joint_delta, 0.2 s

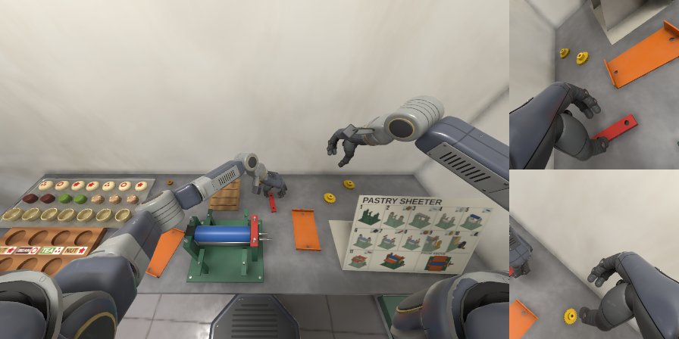R joints 68 93 -79 104 79 -67 28, 512 -269 1141, 0 0 -100, 98 18 0, 41, tips 15 19 125, 24 74 126, 6 75 126, -10 40 66, -21 39 59. L joints 4 57 -69 51 80 -58 -52, 532 -84 888, 0 0 -100, -9 100 0, 38, tips 15 -20 125, 24 -73 125, 6 -73 126, -10 -40 66, -21 -39 59. Torso joints 668. Base. Head 0 48. Camera 113 -1 1527, 67 0 -75, 0 -100 0

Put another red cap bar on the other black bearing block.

R500500500500500500500501t500500500r500500500l500500500 L497493502491498508490501t500500500i500500500m500500500r500500500l500500500 B500500500
